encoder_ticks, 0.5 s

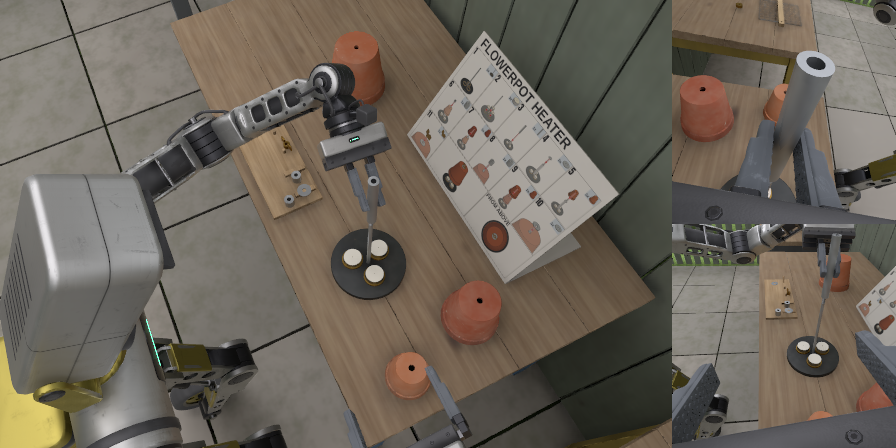R joints 40 52 1 108 -55 90 -50, 381 -213 344, 8 93 -35, 97 1 25, 110. L joints 64 31 -32 80 -72 90 -51, 505 92 277, -6 -87 -49, -100 7 -1, 17. Torso joints 394. Base. Camera 290 -289 1079, 16 41 -90, 91 -42 -3
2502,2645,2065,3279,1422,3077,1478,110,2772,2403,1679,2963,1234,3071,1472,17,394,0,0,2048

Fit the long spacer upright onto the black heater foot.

2501,2646,2065,3279,1422,3077,1478,110,2671,2413,1666,2970,1212,3024,1385,8,394,0,0,2048
